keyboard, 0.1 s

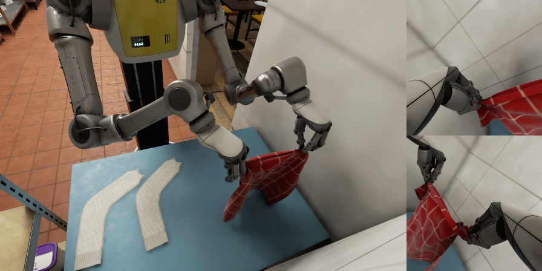R 122 437 266, 23 96 -18, 76 -29 -58, 0, tips 17 43 136, 26 55 136, 7 51 135, -11 51 132. L 361 441 367, 18 96 -22, -59 29 76, 0, tips 17 -42 135, 26 -55 135, 7 -54 136, -11 -51 132. Base. Camera 1642, 7 75 66, 100 -10 0

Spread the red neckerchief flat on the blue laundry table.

R> d6 r11 s14 e1 L> d7 r11 s18 k1
